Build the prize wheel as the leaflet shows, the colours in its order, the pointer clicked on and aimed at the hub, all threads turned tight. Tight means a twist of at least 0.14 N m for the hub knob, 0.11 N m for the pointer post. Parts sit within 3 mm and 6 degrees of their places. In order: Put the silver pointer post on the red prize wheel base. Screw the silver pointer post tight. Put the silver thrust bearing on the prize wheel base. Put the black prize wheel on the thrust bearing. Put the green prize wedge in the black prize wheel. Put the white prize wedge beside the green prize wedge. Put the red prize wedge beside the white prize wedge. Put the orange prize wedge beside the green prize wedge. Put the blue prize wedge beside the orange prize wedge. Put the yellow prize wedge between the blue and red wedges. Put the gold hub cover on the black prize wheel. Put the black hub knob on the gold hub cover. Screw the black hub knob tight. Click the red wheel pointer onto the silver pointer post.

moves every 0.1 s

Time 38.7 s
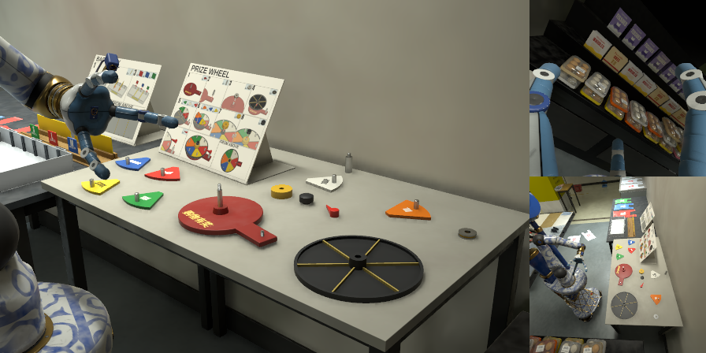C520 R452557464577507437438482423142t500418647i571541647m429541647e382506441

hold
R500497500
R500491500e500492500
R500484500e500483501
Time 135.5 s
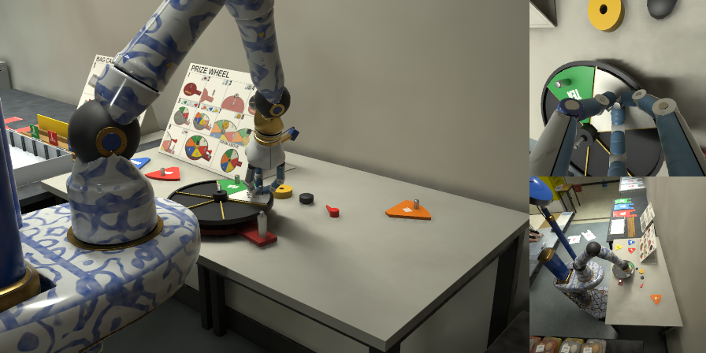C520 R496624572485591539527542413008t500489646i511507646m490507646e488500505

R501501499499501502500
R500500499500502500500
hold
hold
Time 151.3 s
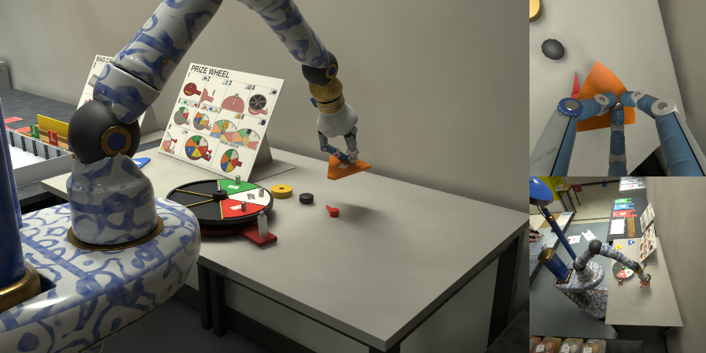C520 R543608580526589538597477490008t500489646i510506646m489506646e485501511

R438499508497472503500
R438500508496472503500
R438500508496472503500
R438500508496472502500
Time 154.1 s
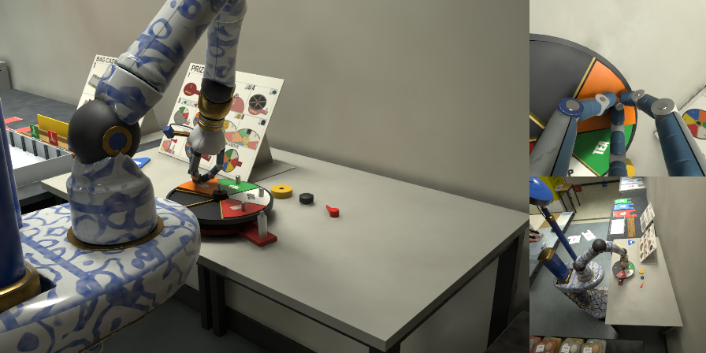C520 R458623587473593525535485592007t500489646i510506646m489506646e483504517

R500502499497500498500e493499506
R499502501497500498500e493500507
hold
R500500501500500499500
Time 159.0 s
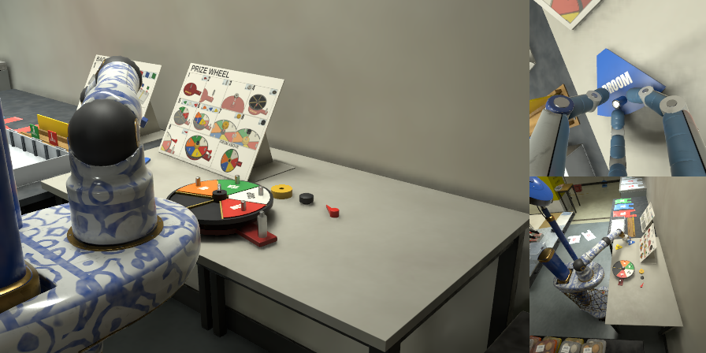C520 R394636661511584553481554418026t500479647i518511647m482510647e424557559

R500501500
R500501500
hold
Rt500503500i498499500m503499500
Rt500505500i496498500m504498500
Rt500505500m504498500
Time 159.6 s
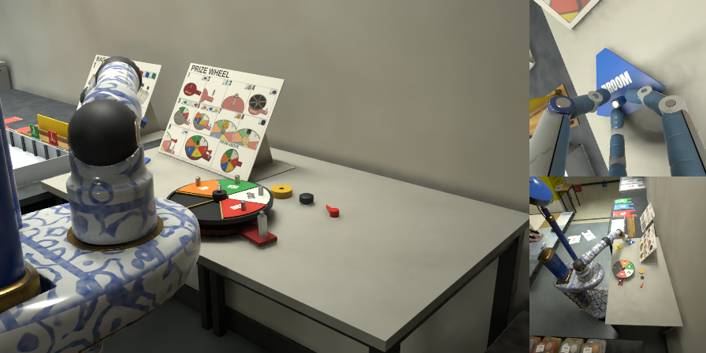C520 R394636661511584553481554418021t500482647i517509646m484508646e424558559

Rt500505500i496499500m504498500
Rt500505500i496499500m504498500
Rt500505500i496498500m504498500
Rt500499500i496498500m505498500
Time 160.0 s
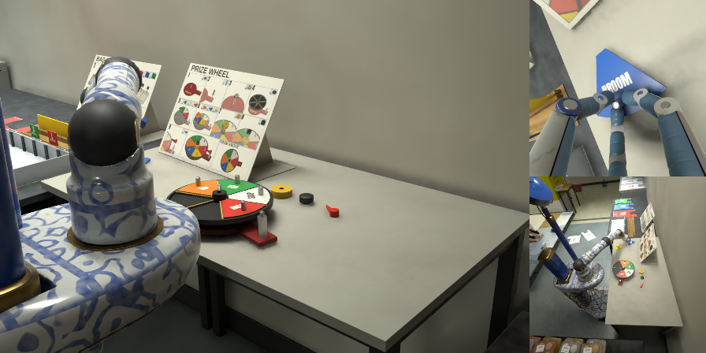C520 R394636661511584553481554418011t500487647i512507647m488506647e424558559

Rt500502499i499499499m502499499
Rt500506497i495497497m506497496
Rt500510496i491495495m509495494
R500498500t500510495i489494494m511494493
R500490500500501500500t500508496m510494494
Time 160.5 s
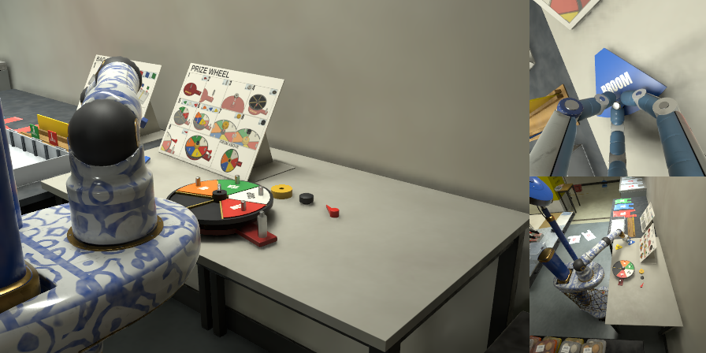C520 R394636661511584553481554418008t500489646i512506646m489506646e423558559

R501479498
R504464492499504500500
R509452484499507500500e517457494
R515452471498508500500e524445489
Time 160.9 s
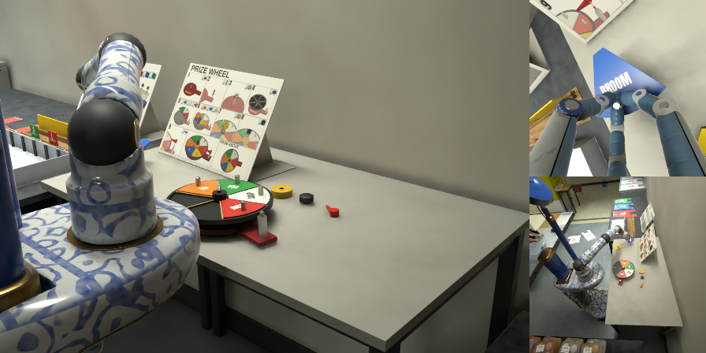C520 R397619656515584552475554419008t500489646i511506646m489505646e427545558

R521459459498509501500e525439483
R525470451497511501500e524443478
R527480446497512500500e521451475
R528487444497512500500
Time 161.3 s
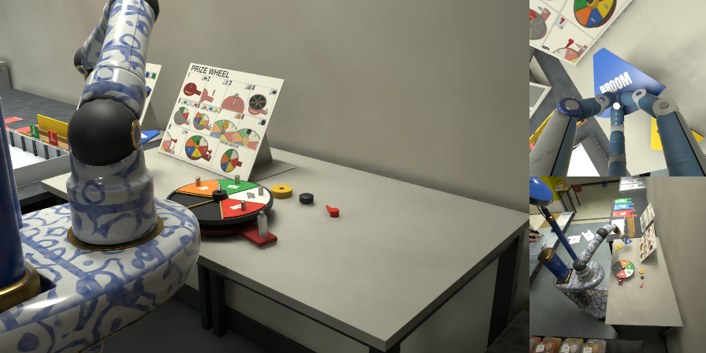C520 R408608634522585547463552423008t500489646i511506646m489505646e438520549

R529492443496513500500
R529496443496513501500
R530499442496514501500
R530499442496514501500
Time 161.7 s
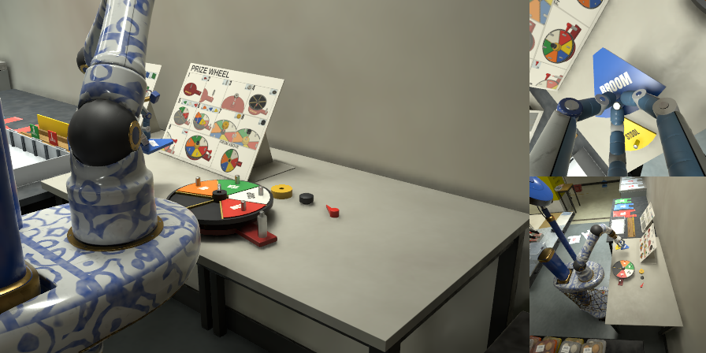C520 R421606610529587540448549430008t500489646i511506646m489505646e443504537

R529499442496513501500
R529500443496513500500
R529501443497513501500
R528502443497512501500i489495494m511495495e505480470
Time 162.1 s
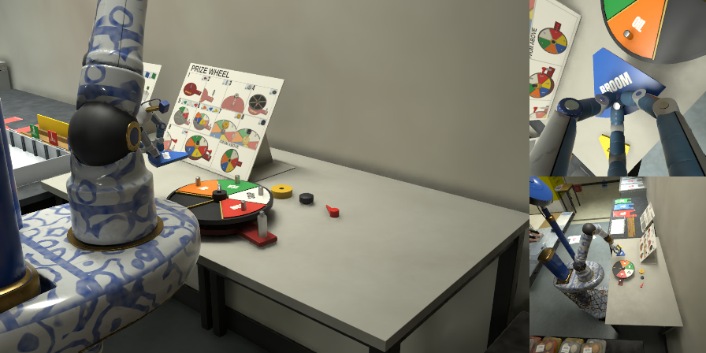C520 R434607586534589531435546439008t500489646i511506646m489505646e445493523

R528506443497511501500
R525517449497510501500
R521526458497508501500
R513527474498506500500
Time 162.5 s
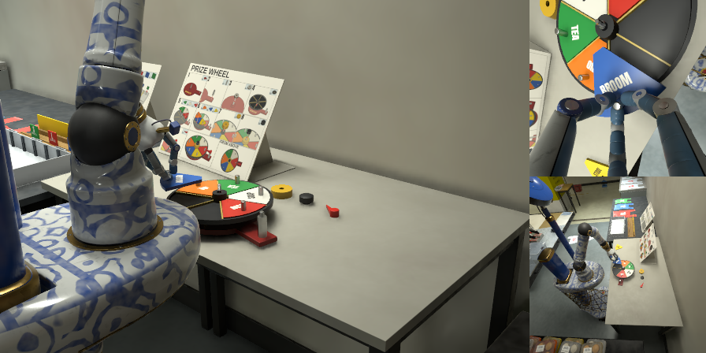C520 R444613567536590525428544446008t500489646i511507646m489506646e447489515

R506521488
R501512496499501500500
hold
hold
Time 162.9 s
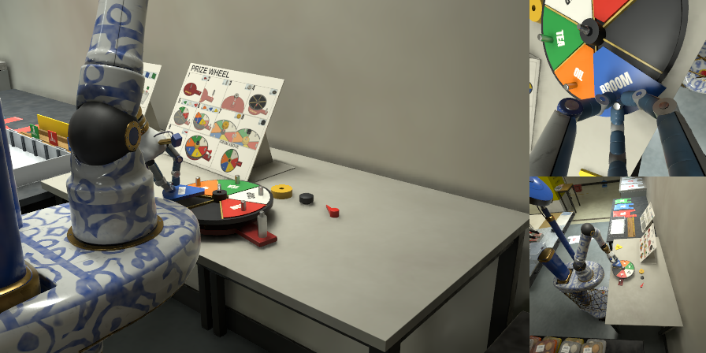C520 R445619564537590523427544448008t500489646i511507646m489506646e447491520

hold
R504503501500499503500
R508506501500498506500
R508506501500497505500t500506497m512495493
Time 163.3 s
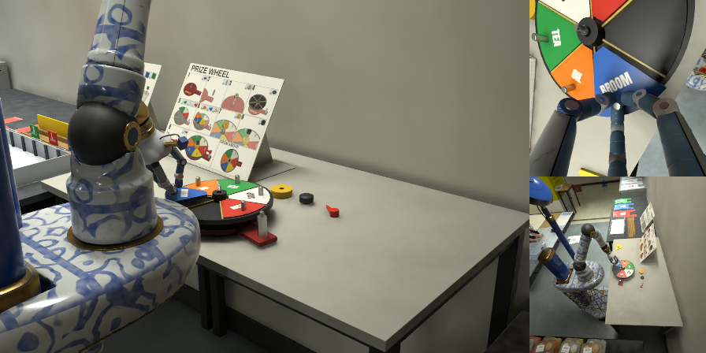C520 R447621564532592523425539446008t500489646i511507646m489506646e449491519

R504506500500498503500
R501506500
R501505500
R502502501
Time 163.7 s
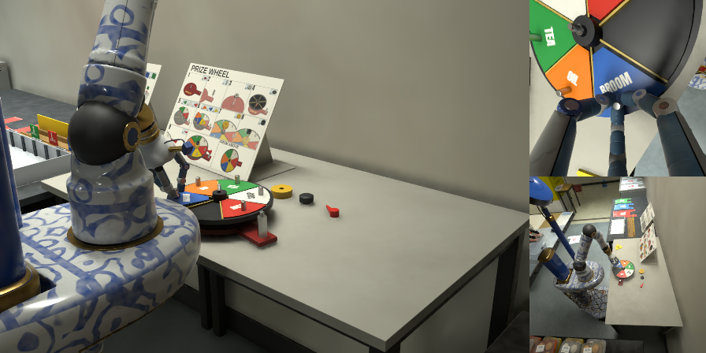C520 R448623565530592524425538445008t500489646i511507646m490506646e450492521

R503501500500500499500
R503501500500500498500
R502502500501500497500
R500502500501500496500
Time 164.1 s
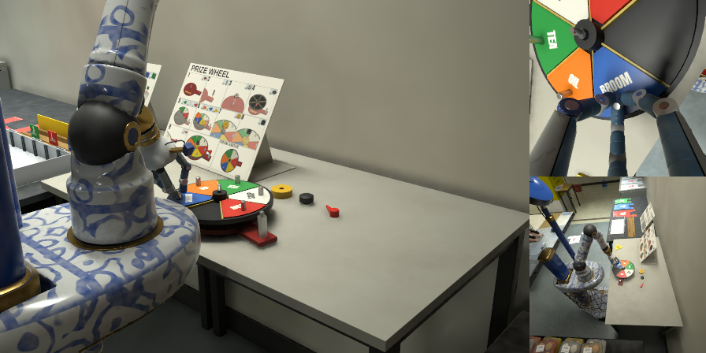C520 R449624565533591525427541446008t500489646i511507646m490506646e450493522

R498502500500500496500
hold
hold
R500500499
hold
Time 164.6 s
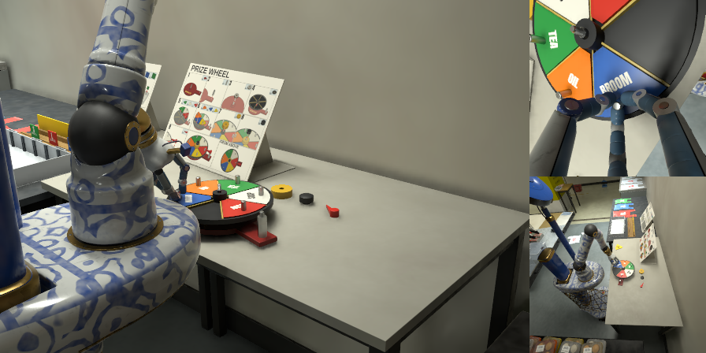C520 R449624565535590524428543446008t500489646i511507646m490506646e449494524

R500500500t500504498i491496495m509497495
Rt500501500i497499499m503499499
R500499500t500499500i501500500m499500500
R500498500t500499500i501501500m499500500
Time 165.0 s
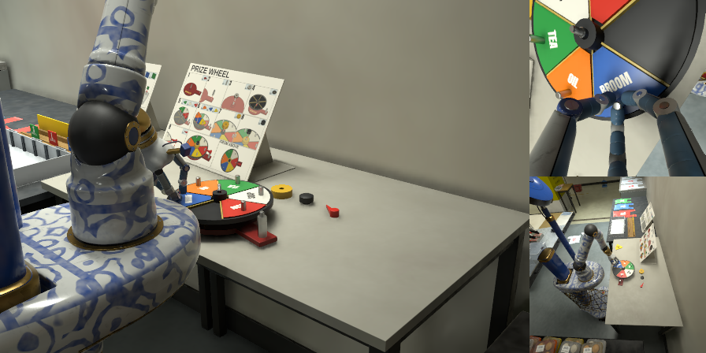C520 R449624565535590524428543446010t500488646i512507646m488506647e449494524

R500496500t500498500i502501500m499501500
R500491500t500498500m498501500
R498485502501502502500t500494500i505503500m495503500
R487478511504507506500t500493500m495503500
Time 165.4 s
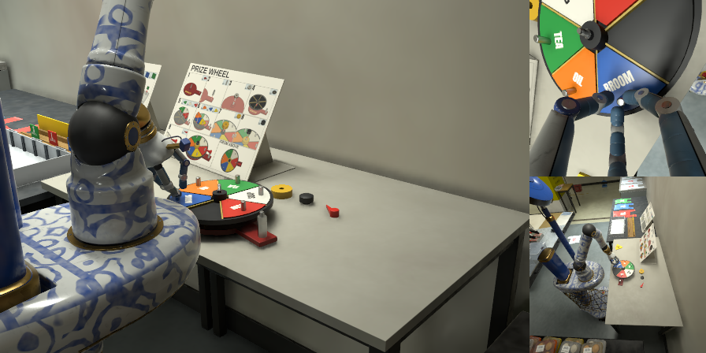C520 R448621565535591525427542447016t500485646i514509646m486508647e449492520

R473474522507512510500m496503500
R462482531508517514500t500497500
R457493536508521517500
R455499538506523519500
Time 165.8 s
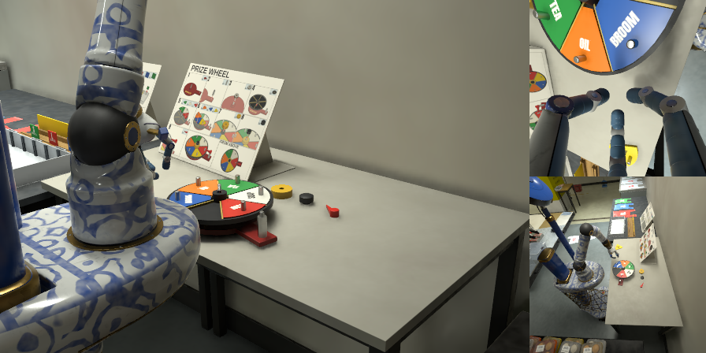C520 R433613577523593527410531471025t500479646i518511647m482510647e447491519

R453500538505525520500
R454500539502527520500
R454501539498527520500
R454501539495528519500e503531535
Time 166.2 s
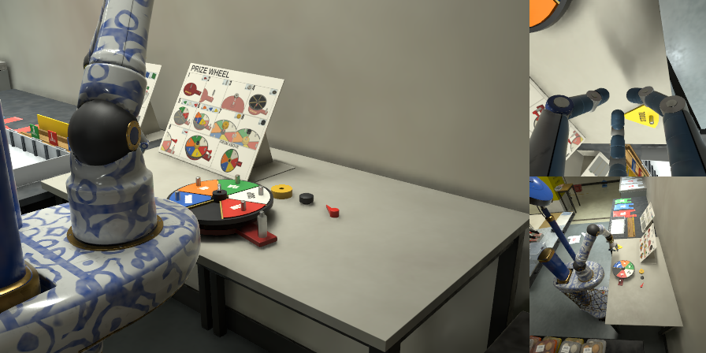C520 R412613593506597523401504510026t500479646i518511647m482510647e447499531

R454501539492528517500
R454504539489527514500
R455510539487525512500
R460521534487522510500
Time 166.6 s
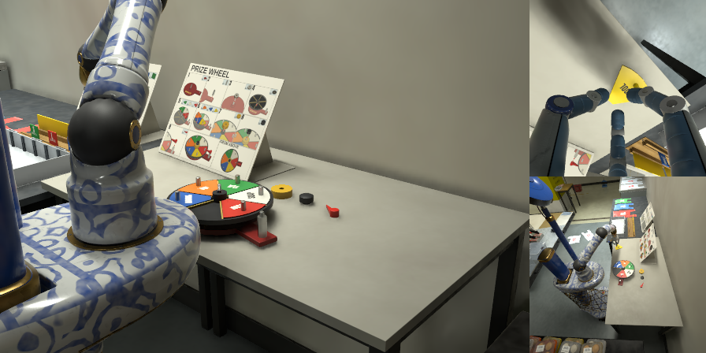C520 R391615609492599506413490549026t500479646i518511647m482510647e442518548

R468530527488519508500
R481529516492513505500
R493523507496508503500
R499513502499504501500
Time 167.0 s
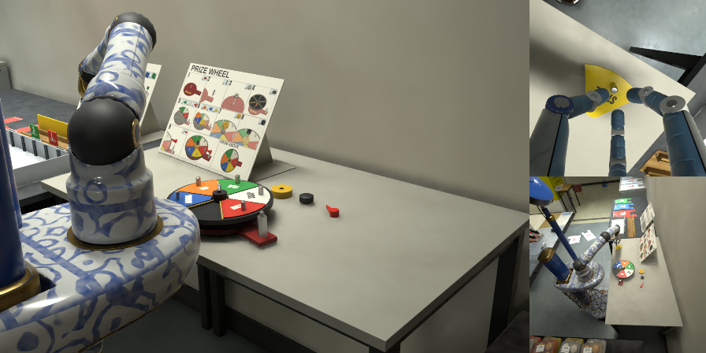C520 R381625616484599495426492566026t500479646i518511647m482510647e434536556

hold
hold
hold
R502505499
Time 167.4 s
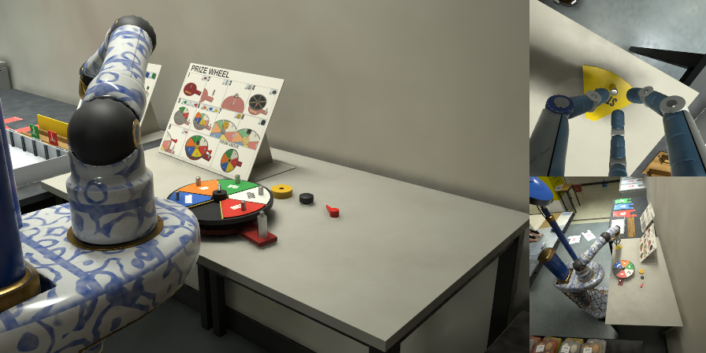C520 R381627617484599495427491568026t500479646i518511647m482510647e434537557

R502511498499500501500
R501514498
R501515499
R500513499
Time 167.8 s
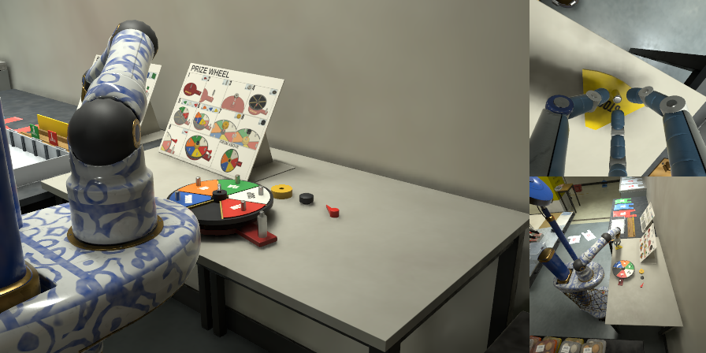C520 R382632616483598494427491568026t500479646i518511647m482510647e434539558

R500509500
R500505500
hold
hold
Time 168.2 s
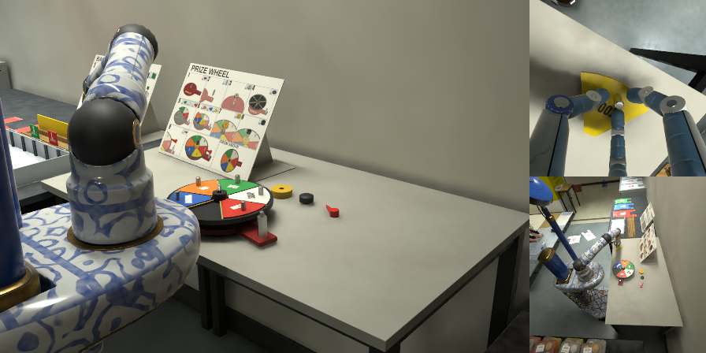C520 R382635616483598494427491568026t500479646i518511647m482510647e434541558

hold
Rt500504500i496497500m504497500
hold
Rt500504500i496497500m505497500
Rt500504500i496497500m505498500
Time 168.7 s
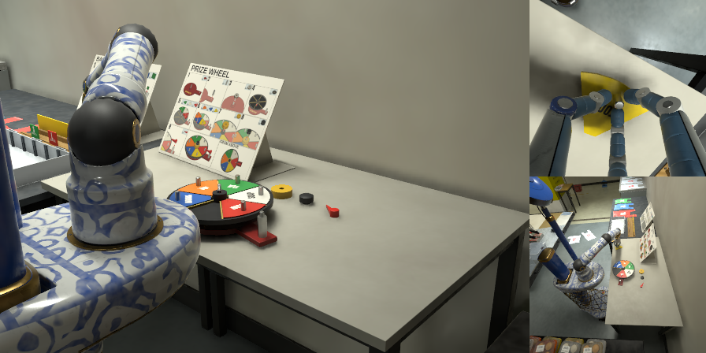C520 R382635616483598494427491568017t500483646i515508647m486508647e434541558

Rt500504500i496498500m505498500
Rt500504500i495498500m505497500
Rt500504500i495498500m505497500
Rt500505500i499500499m501499499
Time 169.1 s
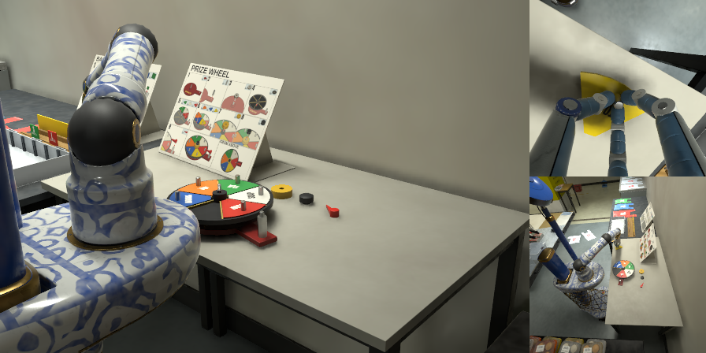C520 R382635616483598494427491568009t500487647i512507648m490506648e434541558

Rt500502499i496498497m505497497
Rt500505497i491495495m509495495
Rt500507495i487492492m513492492
Rm512493493
R500495500500499500500i488494494
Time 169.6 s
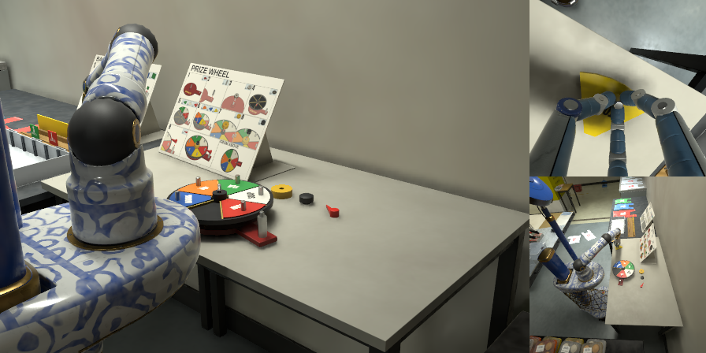C520 R382635616483598494427491568007t500488646i511506646m491505647e434541558

R500486500
R504472497500499500500
R509456492500498499500
R518450483500496499500
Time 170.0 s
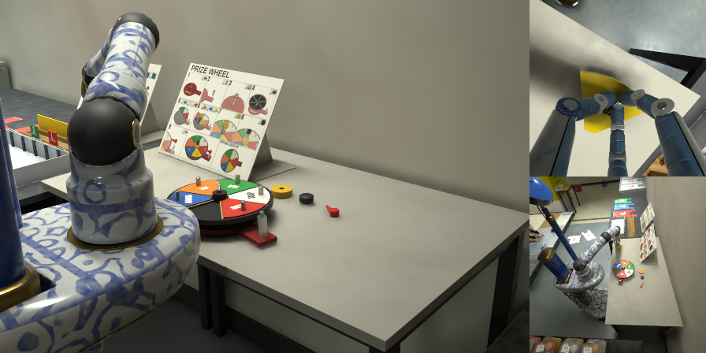C520 R383624615483598494426491566007t500488646i510506646m491505647e436533555

R529455473500494499500e531456478
R538464465500494499500e537456473
R544474461500493498500e536459468
R546484458500493498500
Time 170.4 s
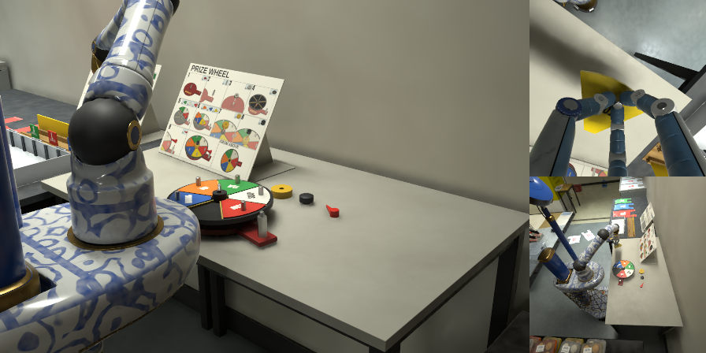C520 R398609601486599495420492559007t500488646i510506646m491505647e450514544

R547491456500492498500
R548494456500492498500
R548497456500492498500
R547499456500492498500
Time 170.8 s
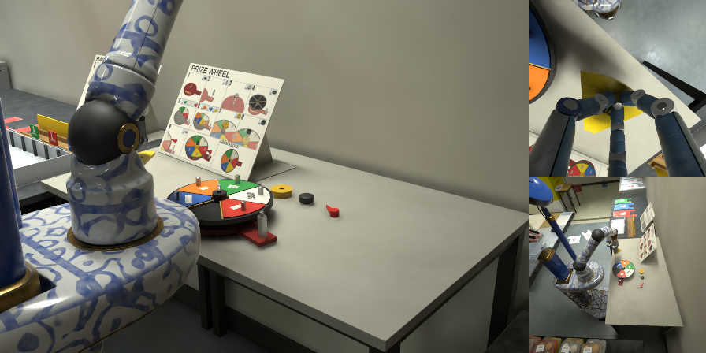C520 R419606583489599496414492550007t500488646i510506646m491505647e462500527

R548499455500492498500
R548499455500492498500e516481458
R548499456501493498500
R548501456501493499500
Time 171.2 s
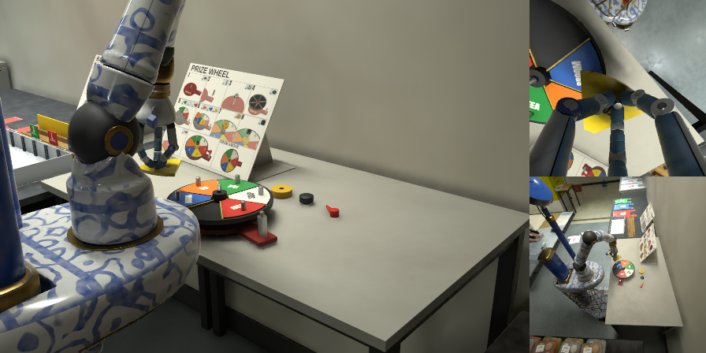C520 R437606566492600497409494541007t500488646i510506646m491505647e469491509

R548503455500493499500
R545511458500494498500
R539522464500495498500
R528527474500496499500
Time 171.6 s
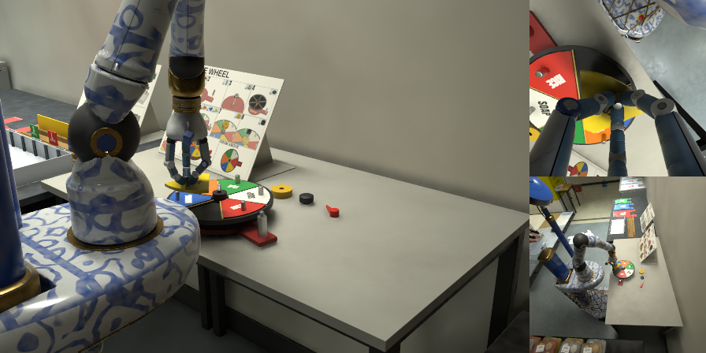C520 R459611547494600498405495531007t500488646i510506646m491505647e472488495

R515524486500497499500
R505516495t500508496i490494494m512495493
R501507498
R500501499
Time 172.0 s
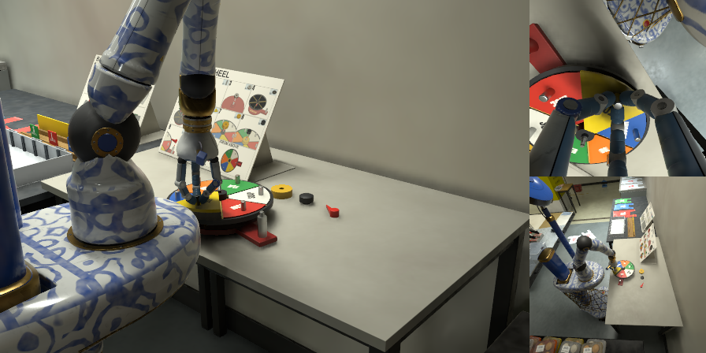C520 R463619543494600498404495529007t500488646i510505646m491505647e476490498

hold
hold
hold
R501504503496500503500
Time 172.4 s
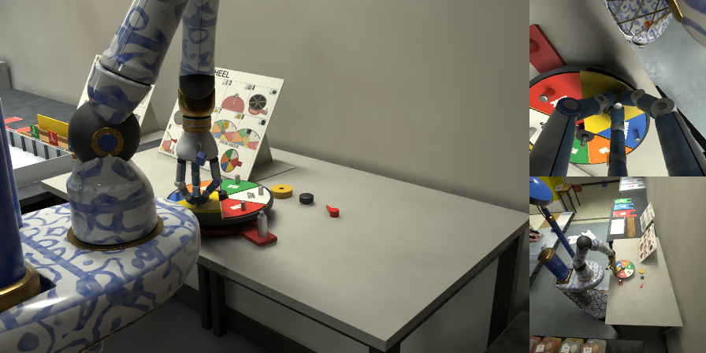C520 R463619543494600498404495529007t500488646i511505646m491505647e475490498

R501508506493500505500
R501509506494500504500
R500507503497500502500
R500506501
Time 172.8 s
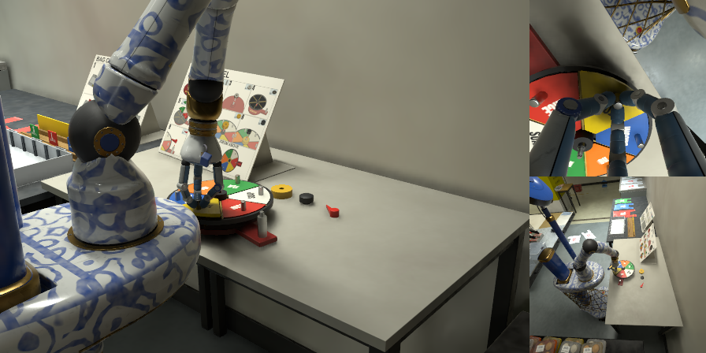C520 R463622545489599490405492529007t500488646i511505646m491505647e483496503

R501505501
R501503502
R501501502
R501501502502500499500
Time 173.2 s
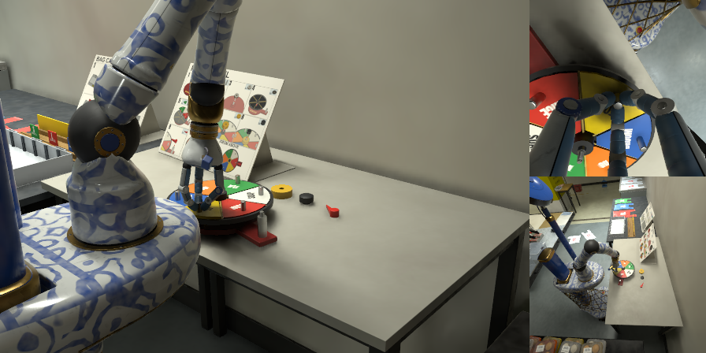C520 R463624546489599490405492529007t500488646i511505646m491505647e484497505

R500501502503500499500
R499502500504500499500
R499502499503500499500
R500501499502500499500
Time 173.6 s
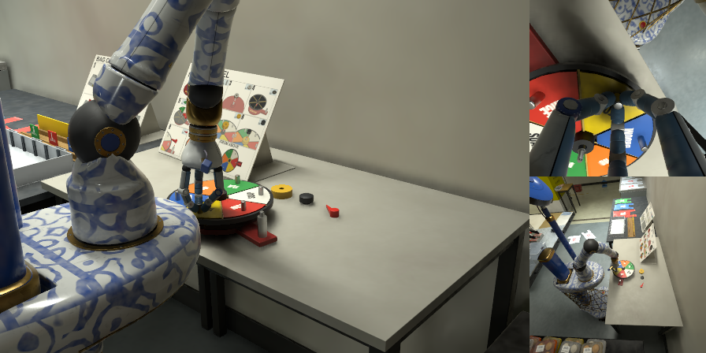C520 R463624546490599494405492529007t500488646i511505646m491505646e482496504

hold
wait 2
Rt500504498i495497498m506497497
R500499500t500499500i499500500m501500500
R500498500i501500500m499500500
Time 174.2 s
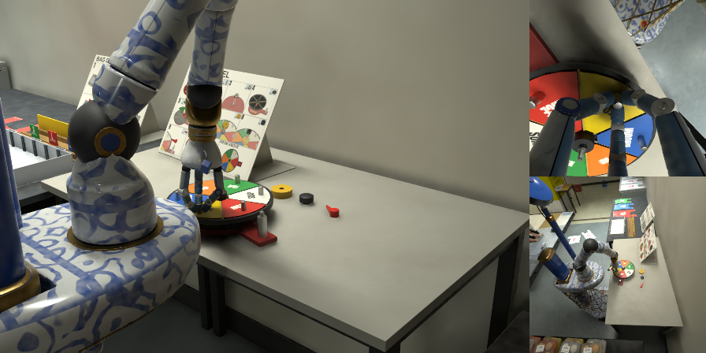C520 R463624546491599495405492529009t500487646i511506647m490506647e482496504

R500497500t500499500i501501500m499501500
R500492500500501500500t500498499i502501499m498501499
R501485501501502499500t500497499i502501499m498502499
R508473508505508497500t500491500i507504500m491505500
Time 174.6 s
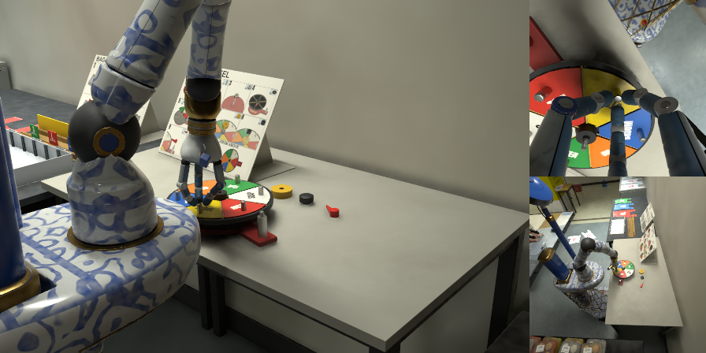C520 R464619547492600497405493532014t500484645i513507646m488507646e480494501

R516465519508514495500t500487501i511507500m487508500
R524471530511519494500t500483501i515509500m484509500
R531483538513522495500t500482500i516510500m484510500
R536492543513525496500t500483500i516510500m484509500
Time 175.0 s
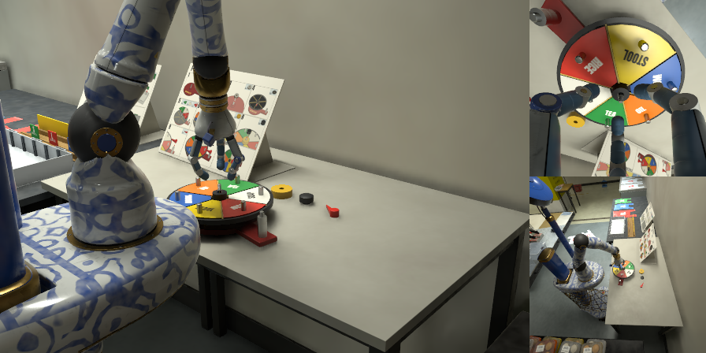C520 R475609561501599514418493557054t500464646i530517646m470517647e472488496

R537497543512527498500t500490500m489506500
R536500544509528500500t500495500i506504500
R537502545506528502500e516518526
R537505545502528504500
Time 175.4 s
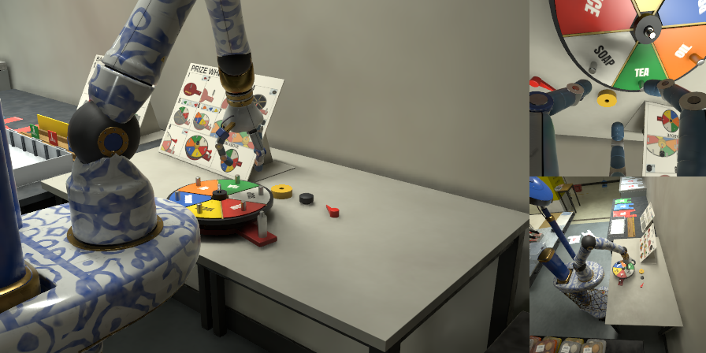C520 R491609581507597523448484584071t500456646i538522646m462522646e476493505

R537510545498527506500
R536518543494526507500
R533526540491525507500
R526536532490522506500
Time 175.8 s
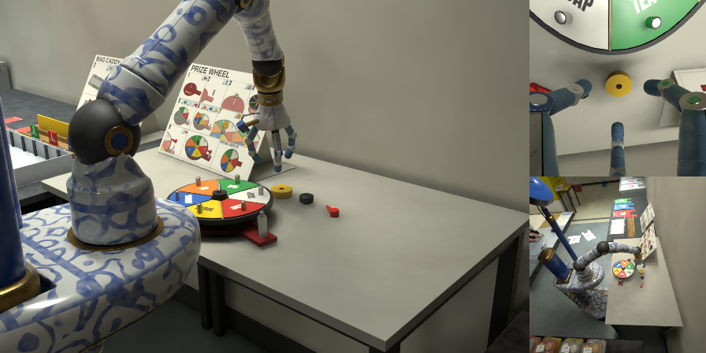C520 R505617599502600510484491598072t500456646i538522646m462522646e486510522

R517542523491519504500
R509536512493513502500
R504525504496507501500
R501513500499503500500
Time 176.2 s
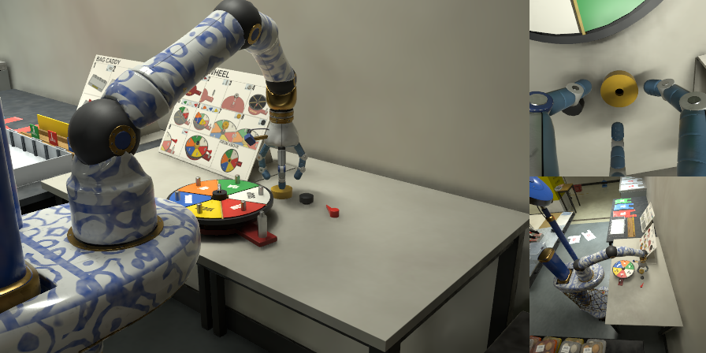C520 R508631603499600500501500600072t500456646i538522646m462522646e489528535

R500504500500501499500
hold
R500500500
R500501500
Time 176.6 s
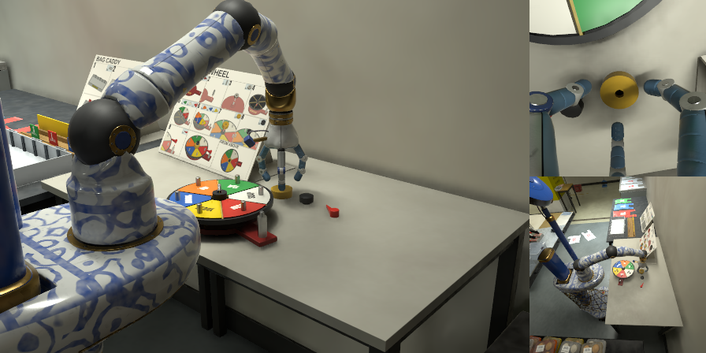C520 R508631603500600500501500600072t500456646i538522646m462522646e488528535

R500505501
R500509502500500501500
R500512501
R499513500
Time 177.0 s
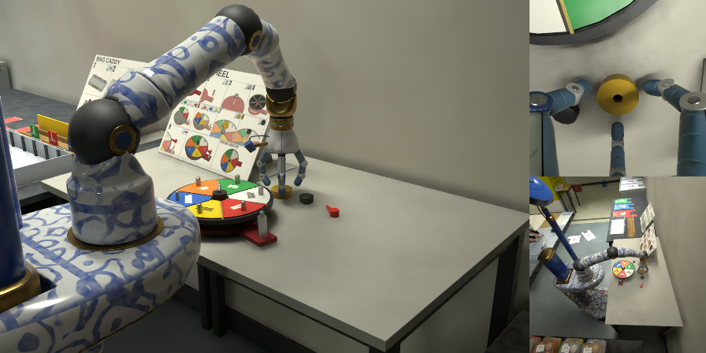C520 R508635604499600500501500600072t500456646i538522646m462522646e489531537

R499511500
R500509500
hold
hold
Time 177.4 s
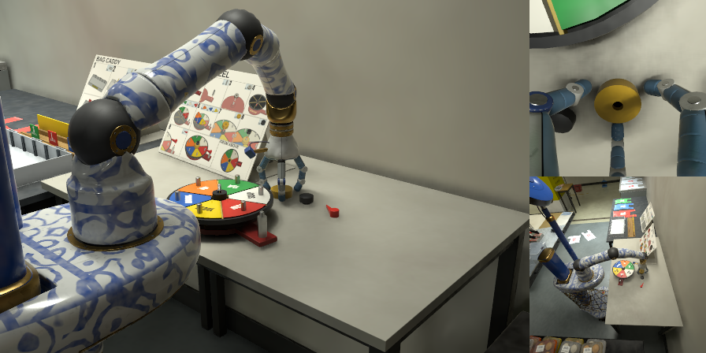C520 R508638604499600500501500600072t500456646i538522646m462522646e489533537

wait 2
R500500500t500503500i498499500m502499500
Rt500505500i496497500m504498500
Rm504498500
Rt500505500i496497500m504498500
Rt500505500i496498500m504498500
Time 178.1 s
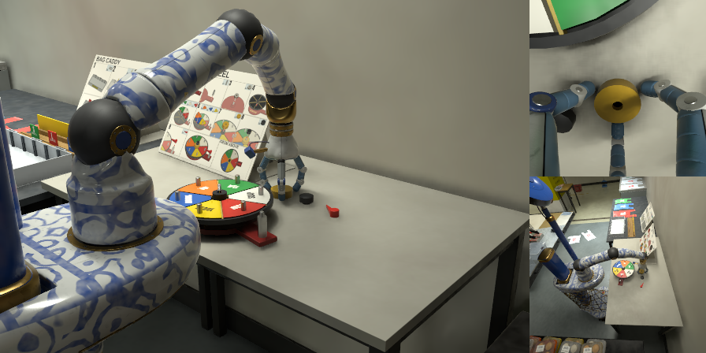C520 R508638604499600500501500600063t500461646i534519646m466520646e489533537

Rt500505500i496498500m504498500
Rt500505500i496498500m504498500
Rt500505500i496498500m504498500
Rt500505500i496498500m504498500
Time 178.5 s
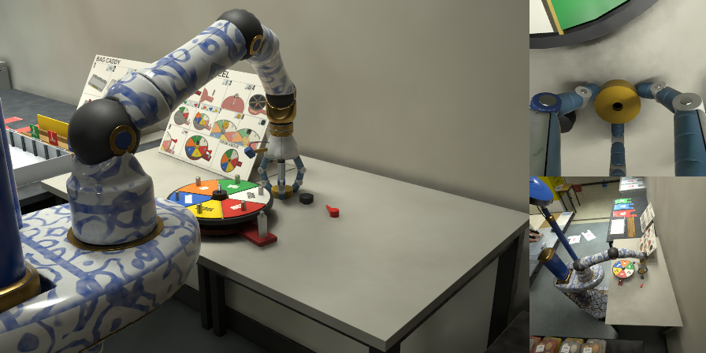C520 R508638604499600500501500600052t500467647i530517646m470517646e489533537

Rt500501500i501500500m504497500
Rt500502499i497498499m503498499
Rt500507498i491494497m508495497
Rt500512496i485492495m513492495
